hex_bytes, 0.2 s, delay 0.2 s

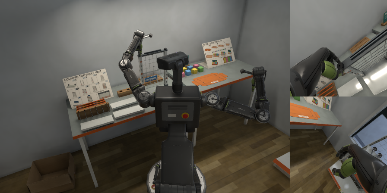R 763 792 1282, 5 100 6, 59 -8 80, 42, tips 15 18 124, 24 75 125, 6 75 125, -10 40 66, -21 39 59. L -94 606 1682, 0 100 0, 32 0 -95, 11, tips 17 -28 124, 15 -64 125, 7 -44 68, -10 -41 61, -22 -41 55. Base. Camera 1798, -4 53 85, 100 7 0

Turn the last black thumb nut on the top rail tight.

8008008008008008008FD800800800800800800800800800800800800800800800800800800800800800FFF7E47F07F580B8127FA800800800800800800800800800800800800
